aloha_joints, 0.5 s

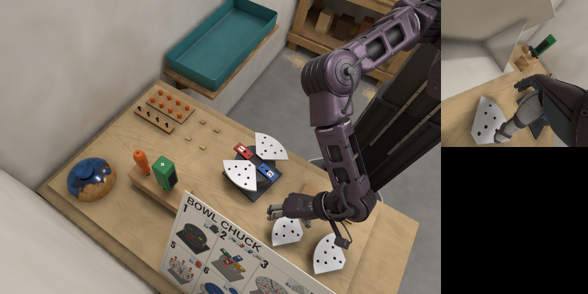R joints 91 25 -127 87 66 -82 143, 534 -191 118, 1 -1 -100, 32 -95 1, 81, tips 12 -11 103, 20 89 104, 5 90 105, -9 34 56, -18 33 49. Torso joints 799. Base. Camera 821 -227 854, -43 -28 -86, -56 83 2
[1.595, 0.428, -2.225, 1.516, 1.156, -1.424, 2.495, 1.00, 0.012, -0.011, 0.103, 0.020, 0.089, 0.104, 0.005, 0.090, 0.105, -0.009, 0.034, 0.056, -0.018, 0.033, 0.049, 0.799, 0.000, 0.000, 0.000]

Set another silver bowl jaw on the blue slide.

[1.546, 0.269, -2.329, 1.297, 1.417, -1.408, 2.685, 1.00, 0.012, -0.011, 0.103, 0.020, 0.089, 0.104, 0.005, 0.089, 0.105, -0.009, 0.034, 0.056, -0.018, 0.033, 0.049, 0.797, 0.000, 0.000, 0.000]
